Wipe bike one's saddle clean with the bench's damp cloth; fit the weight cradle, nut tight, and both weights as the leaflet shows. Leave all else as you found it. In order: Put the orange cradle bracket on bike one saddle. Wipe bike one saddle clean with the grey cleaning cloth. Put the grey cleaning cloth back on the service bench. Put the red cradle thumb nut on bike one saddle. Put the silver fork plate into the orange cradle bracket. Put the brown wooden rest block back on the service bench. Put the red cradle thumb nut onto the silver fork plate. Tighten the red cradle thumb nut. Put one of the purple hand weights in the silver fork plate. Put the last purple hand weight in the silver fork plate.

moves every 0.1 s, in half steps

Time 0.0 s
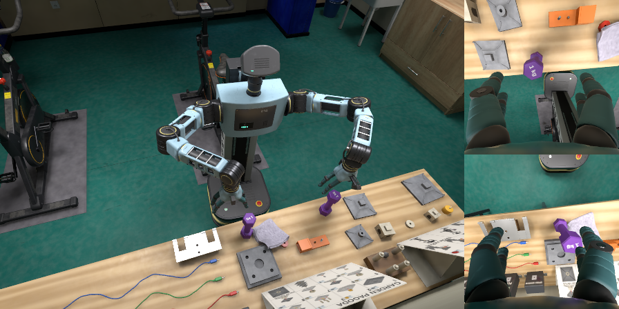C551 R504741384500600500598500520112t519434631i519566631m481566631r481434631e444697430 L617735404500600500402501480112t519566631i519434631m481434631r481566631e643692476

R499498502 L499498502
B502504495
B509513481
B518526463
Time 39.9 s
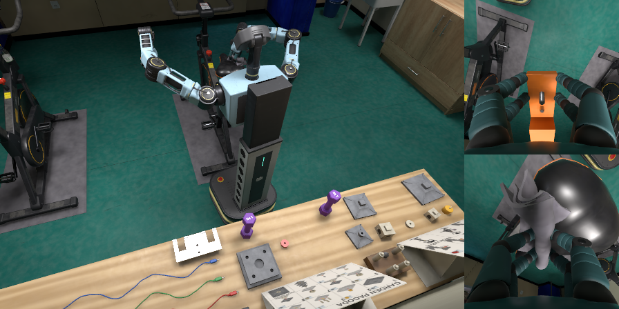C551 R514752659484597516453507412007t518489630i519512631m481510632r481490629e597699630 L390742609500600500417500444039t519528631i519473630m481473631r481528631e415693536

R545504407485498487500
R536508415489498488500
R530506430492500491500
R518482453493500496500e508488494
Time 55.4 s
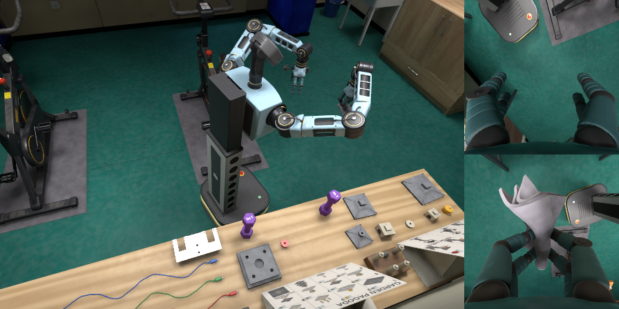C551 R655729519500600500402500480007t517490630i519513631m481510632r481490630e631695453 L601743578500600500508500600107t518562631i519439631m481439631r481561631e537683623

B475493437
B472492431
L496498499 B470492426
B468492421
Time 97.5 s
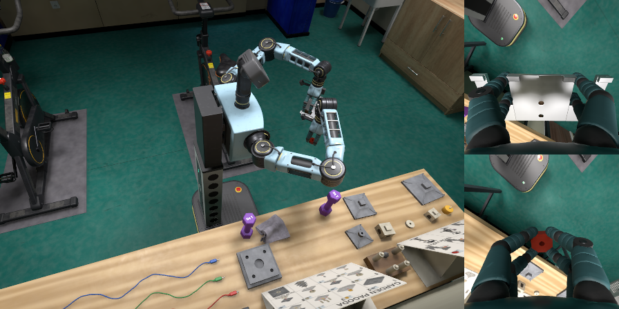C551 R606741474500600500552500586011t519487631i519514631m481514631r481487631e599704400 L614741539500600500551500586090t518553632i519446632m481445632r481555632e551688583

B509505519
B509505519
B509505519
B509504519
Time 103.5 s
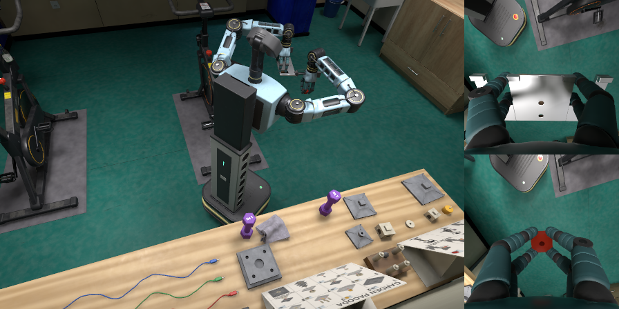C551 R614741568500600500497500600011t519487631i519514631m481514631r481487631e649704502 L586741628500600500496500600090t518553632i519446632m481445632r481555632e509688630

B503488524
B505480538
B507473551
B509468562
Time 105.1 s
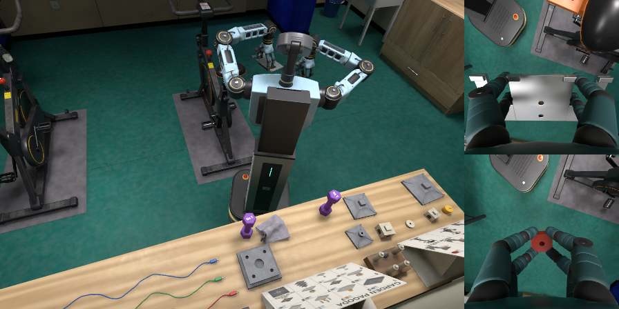C551 R615741601500600500443500582011t519487631i519514631m481514631r481487631e680704565 L559741635500600500442500582090t518553632i519446632m481445632r481555632e493688595

hold
B501499503
B501498504
B501497505
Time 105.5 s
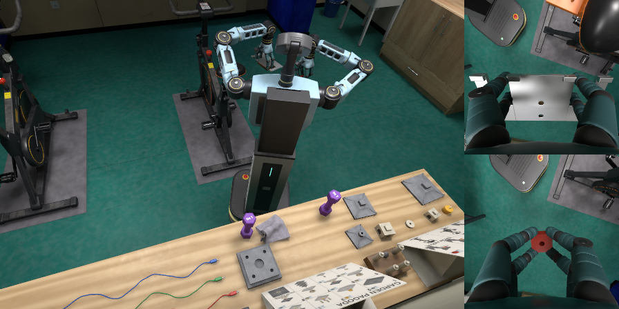C551 R615741601500600500442500581011t519487631i519514631m481514631r481487631e680704566 L558741635500600500442500581090t518553632i519446632m481445632r481555632e493688594

B500497506
B500496507
B501495508
B502495509
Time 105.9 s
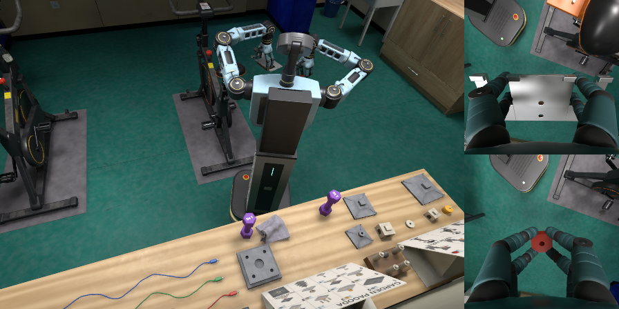C551 R614741602500600500440500580011t519487631i519514631m481514631r481487631e681704568 L558741634500600500440500580090t518553632i519446632m481445632r481555632e493688593

B502495510
B501494511
B501494512
B501494513
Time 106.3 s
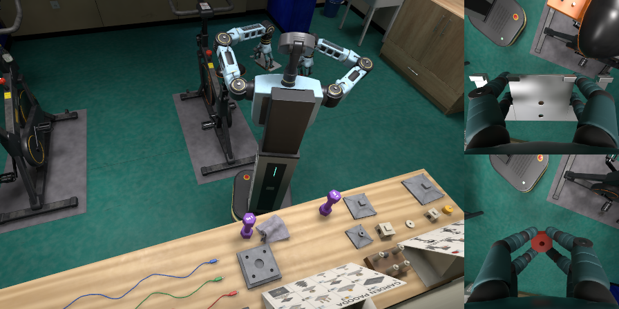C551 R614741604500600500438500579011t519487631i519514631m481514631r481487631e681704572 L556741635500600500438500578090t518553632i519446632m481445632r481555632e493688591

B502493514
B502492515
B502492515
B502492515
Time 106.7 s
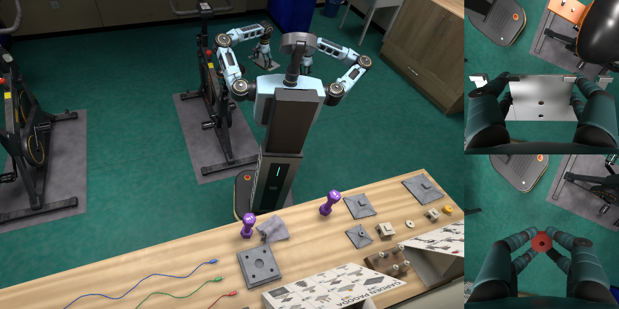C551 R613741606500600500435500576011t519487631i519514631m481514631r481487631e682704577 L554741634500600500434500575090t518553632i519446632m481445632r481555632e493688588

B502492516
B502491517
B502491518
B502490518
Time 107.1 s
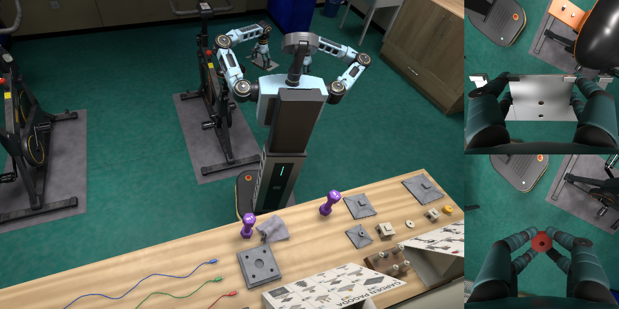C551 R612741608500600500431500573011t519487631i519514631m481514631r481487631e682704582 L552741634500600500431500572090t518553632i519446632m481445632r481555632e493688585

B503490518
B503490518
B503491519
B502491519
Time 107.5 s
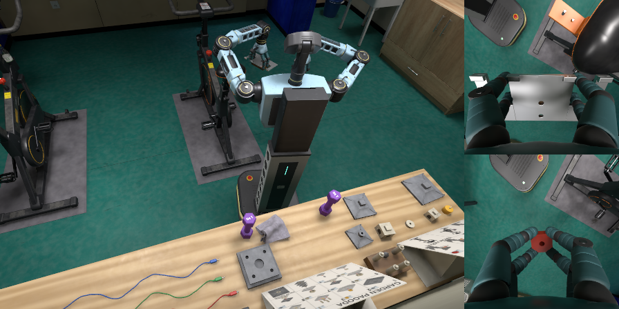C551 R611741611500600500427500569011t519487631i519514631m481514631r481487631e682704589 L550741634500600500427500568090t518553632i519446632m481445632r481555632e493688581

B502490519
B502490519
B503490519
B503490519
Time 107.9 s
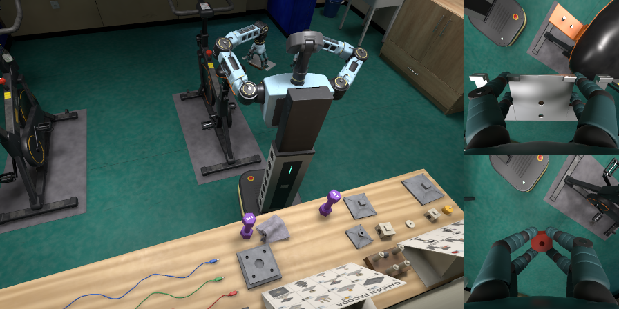C551 R609741614500600500424500565011t519487631i519514631m481514631r481487631e682704596 L547741633500600500423500564090t518553632i519446632m481445632r481555632e493688578

B502490519
B502490518
B502491518
B502491518
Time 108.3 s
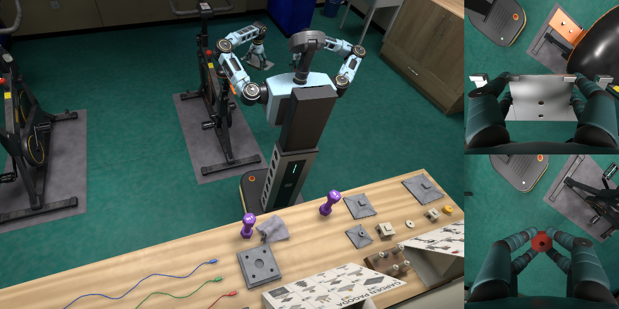C551 R608741617500600500420500561011t519487631i519514631m481514631r481487631e681704602 L544741632500600500420500560090t518553632i519446632m481445632r481555632e494688574

B502491518
B503491517
B503491517
B502491516
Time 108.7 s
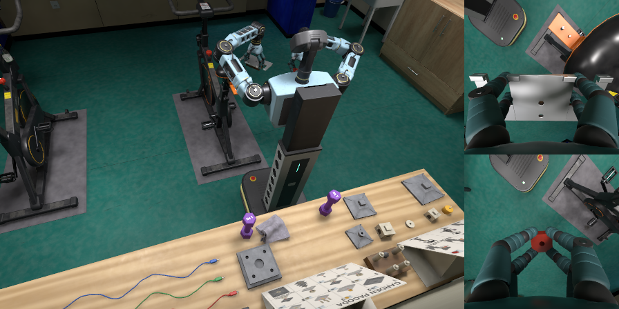C551 R606741619500600500417500556011t519487631i519514631m481514631r481487631e680704608 L542741631500600500417500556090t518553632i519446632m481445632r481555632e494688571

B502492515
B502493514
B502493514
B501493514
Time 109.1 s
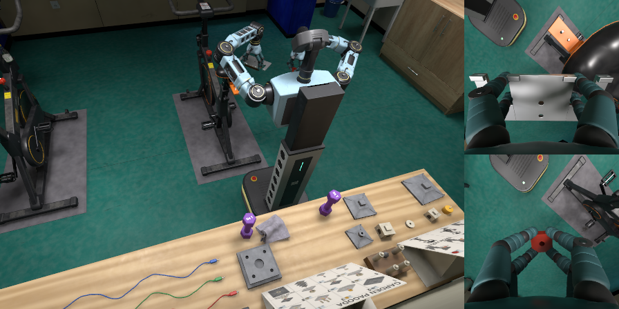C551 R605741621500600500415500553011t519487631i519514631m481514631r481487631e679704613 L540741631500600500415500553090t518553632i519446632m481445632r481555632e495688568

B501493513
B501494511
B502494510
B502495510
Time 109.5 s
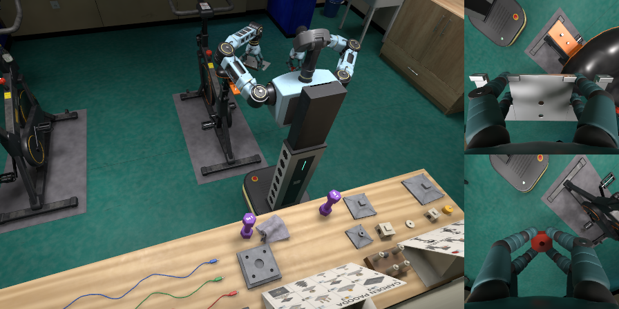C551 R604741622500600500413500550011t519487631i519514631m481514631r481487631e678704617 L539741630500600500413500550090t518553632i519446632m481445632r481555632e496688566

B501496509
B501496508
B501496507
B501497506
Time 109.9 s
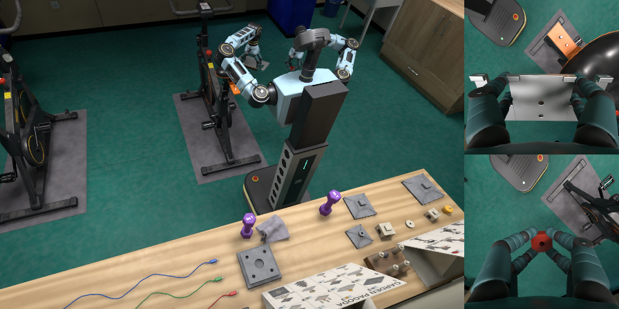C551 R603741623500600500412500548011t519487631i519514631m481514631r481487631e677704620 L538741629500600500412500548090t518553632i519446632m481445632r481555632e496688564

B500498504
B500498503
B500499502
hold
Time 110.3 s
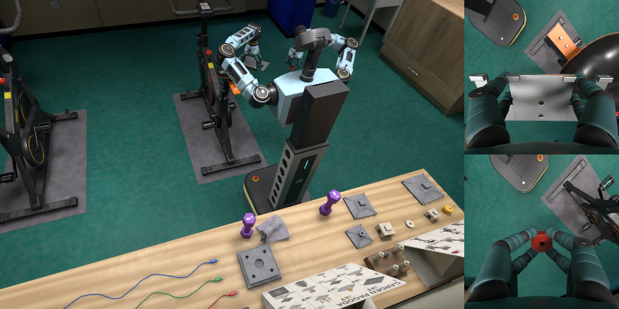C551 R602741624500600500412500547011t519487631i519514631m481514631r481487631e677704621 L537741629500600500412500547090t518553632i519446632m481445632r481555632e497688564

B500499501
Li500537498r500457498 B500498503
B501498505
B501497507
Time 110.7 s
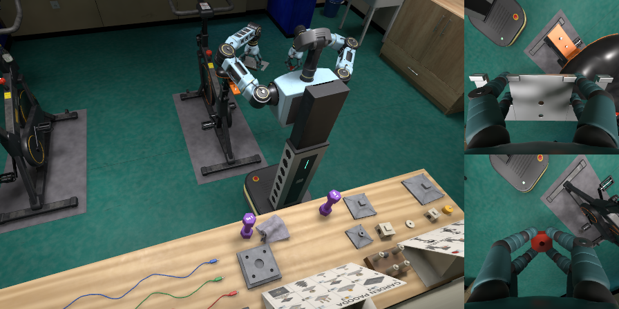C551 R602741624500600500411500546011t519487631i519514631m481514631r481487631e677704622 L537741629500600500411500546091t518553632i519446632m481445632r481554632e497688563

B501495509
B501494511
B502493513
B502492515
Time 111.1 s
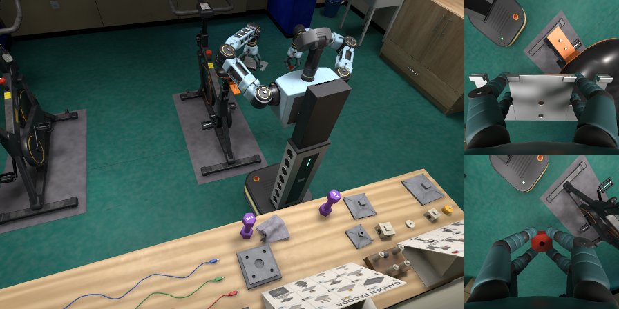C551 R601741625500600500410500544011t519487631i519514631m481514631r481487631e675704626 L536741628500600500410500544091t518553632i519446632m481445632r481554632e497688561

B502491517
B502491517
B503491518
B503491518
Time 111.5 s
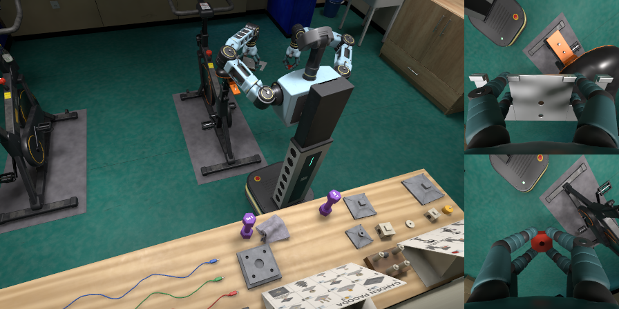C551 R599741627500600500408500539011t519487631i519514631m481514631r481487631e673704631 L534741627500600500408500539091t518553632i519446632m481445632r481554632e499688558

B502491518
B502491517
B502491516
B502492515
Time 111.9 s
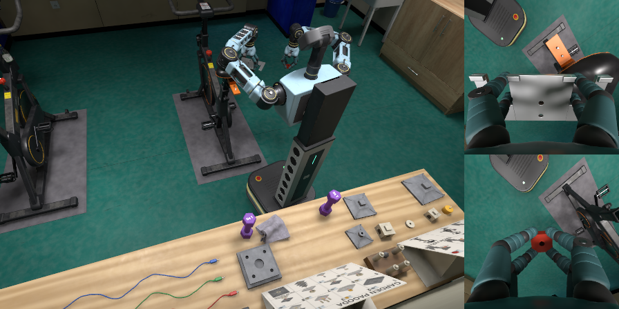C551 R597741629500600500406500535011t519487631i519514631m481514631r481487631e671704637 L532741626500600500406500534091t518553632i519446632m481445632r481554632e500688555

B501493513
B501494511
B501495509
B501496508
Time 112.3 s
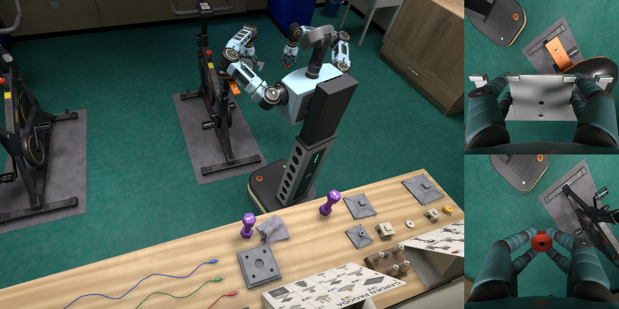C551 R596741631500600500405500531011t519487631i519514631m481514631r481487631e669704641 L530741625500600500405500531091t518553632i519446632m481445632r481554632e501688553

B501498505
hold
B500499501
B500498503
